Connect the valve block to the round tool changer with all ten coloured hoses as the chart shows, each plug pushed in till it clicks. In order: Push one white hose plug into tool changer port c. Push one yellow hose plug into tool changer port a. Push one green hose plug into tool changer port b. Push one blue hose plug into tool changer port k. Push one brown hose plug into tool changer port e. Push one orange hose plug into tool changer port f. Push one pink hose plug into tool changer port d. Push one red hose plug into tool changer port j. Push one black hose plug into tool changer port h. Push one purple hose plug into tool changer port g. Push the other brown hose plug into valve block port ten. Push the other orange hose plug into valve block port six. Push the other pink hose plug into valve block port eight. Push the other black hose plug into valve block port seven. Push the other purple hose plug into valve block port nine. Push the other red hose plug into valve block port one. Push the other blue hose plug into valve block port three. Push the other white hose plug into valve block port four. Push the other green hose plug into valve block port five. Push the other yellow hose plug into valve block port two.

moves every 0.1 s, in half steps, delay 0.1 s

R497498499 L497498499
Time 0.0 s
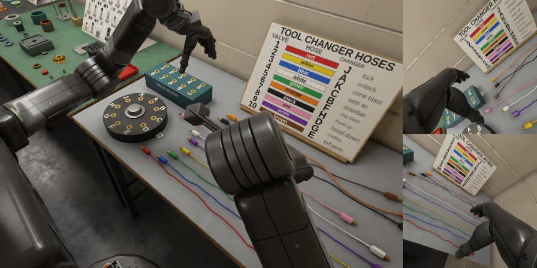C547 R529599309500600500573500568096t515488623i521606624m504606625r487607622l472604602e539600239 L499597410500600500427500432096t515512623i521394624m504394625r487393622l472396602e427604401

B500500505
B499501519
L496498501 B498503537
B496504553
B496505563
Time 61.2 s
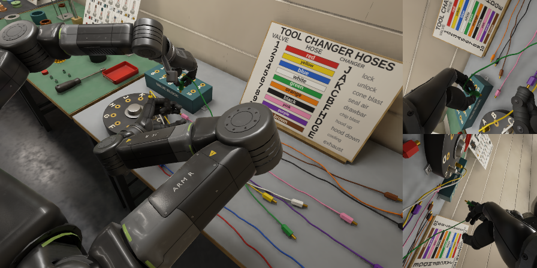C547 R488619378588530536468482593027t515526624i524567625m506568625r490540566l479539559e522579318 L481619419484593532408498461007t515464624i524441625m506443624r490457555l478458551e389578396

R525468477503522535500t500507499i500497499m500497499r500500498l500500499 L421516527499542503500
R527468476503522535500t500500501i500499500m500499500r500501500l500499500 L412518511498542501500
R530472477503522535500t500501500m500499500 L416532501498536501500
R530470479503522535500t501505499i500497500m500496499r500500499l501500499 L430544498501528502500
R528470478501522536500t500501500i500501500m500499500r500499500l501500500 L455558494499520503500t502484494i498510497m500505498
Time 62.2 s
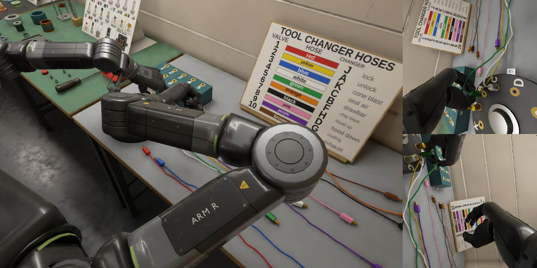C547 R497610368565575510516473595024t515528624i524566626m506566625r490540566l479539560e530571302 L461639421494593535400496493007t514464624i524441626m506443624r490457555l478458551e361592402

R468502496503522533500e476452505 Li498508497
R459508499503522535500e473460513 L499498498
R453512501501522536500e476476520
R451514502501522536500e477482522
R451516500501522536500e478486522
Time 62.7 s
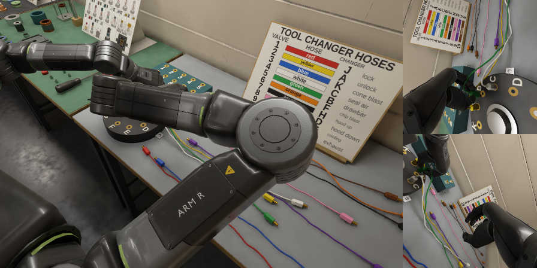C547 R485613368539592501543481588024t515527624i524566626m506566625r490540566l479539560e524563305 L460639421494594535400496493007t514464624i524441626m506443624r490457555l478458551e361592402

R451518500503522535500e483496522
R451534500503522535500
R453558501503520535500
R459582499503520533500
R467600498503516529500
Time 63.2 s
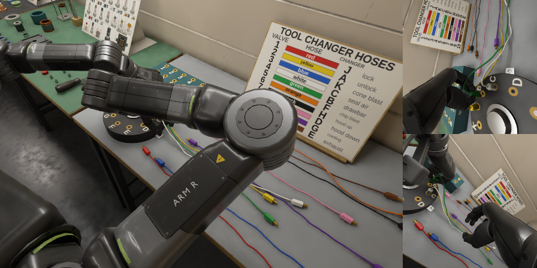C547 R474625368513599499561493579024t515527624i524566626m506566625r490540566l479539560e522568313 L460639421494594535400496493007t514464624i524441626m506443624r490457555l478458551e361592402

R473606498503514523500e506564530
R482598499502510516500e501558525 Le500502500
R488576498502506510500e502544516
R495552498
R499528496
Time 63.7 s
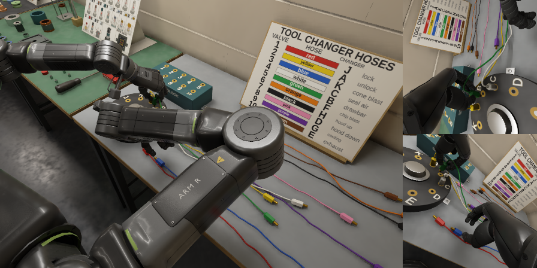C547 R469647368500600500567500574024t515527624i524566626m506566625r490540566l479539560e523581318 L460639421494594535400496493007t514464624i524441626m506443624r490457555l478458551e361592402

R499510498
R499500498
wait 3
R501498497
R503498497 L501498497
hold
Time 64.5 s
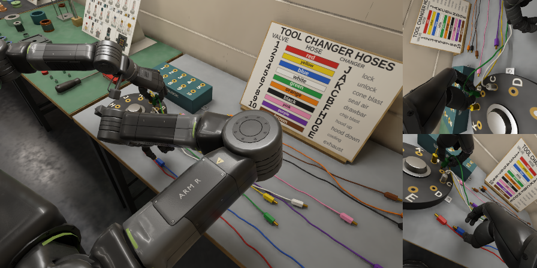C547 R469648368500600500567500574024t515527624i524566626m506566625r490540566l479539560e523582318 L461639421494594535400496493007t514464624i524441626m506443624r490457555l478458551e361592402

hold
hold
L499496498499500496500
L499496498497500493500
L496496500495500487500
L494498500493500481500
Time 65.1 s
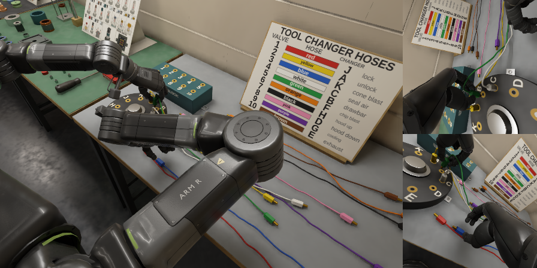C547 R469648368500600500567500574024t515527624i524566626m506566625r490540566l479539560e523582318 L461639421497594534400499493007t514464624i524441626m506443624r490457555l478458551e359593402

L492498501491500478500
L494498500491500478500
L496498500493500481500
L497498499496500489500
L499498498498500494500
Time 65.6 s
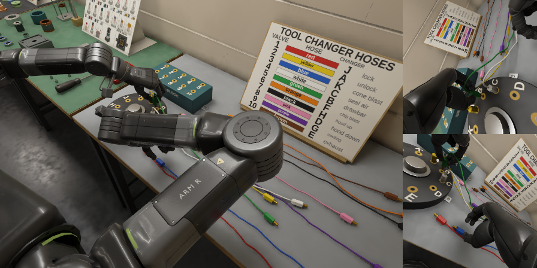C547 R469648368500600500567500574024t515527624i524566626m506566625r490540566l479539560e523582318 L460639421513595527401515493007t514464624i524441626m506443624r490457555l478458551e352598401

hold
hold
hold
R499508498500502500500 L497504499
R499518498 L497510499499500498500
R499532498500504500500 L498514501
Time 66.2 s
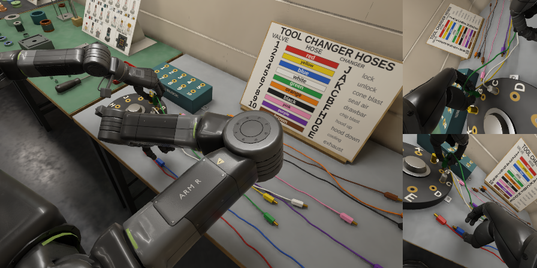C547 R469649368500600500568500574024t515527624i524566626m506566625r490540566l479539560e523583319 L460640421514595526402517493007t514464624i524441626m506443624r490457555l478458551e351599401

R497540497500506500500 L500510500499500498500
R497538497 L503508501
R499532498 L502508499
R501522497 L501508497
R501516497 L499508496
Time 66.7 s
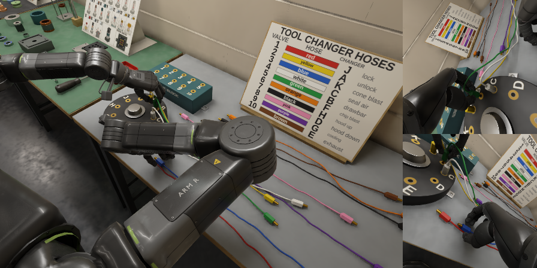C547 R469658368500600500570500572024t515527624i524566626m506566625r490540566l479539560e522589321 L460643422515595526402518492007t513464624i524441626m506443624r490457555l478458551e351601401

R501508497
Lt503487496i498509497m500504498
Lt503485495i498510497m500505498
R499504498t501500500 Lt503483494i498511496m500506497
hold
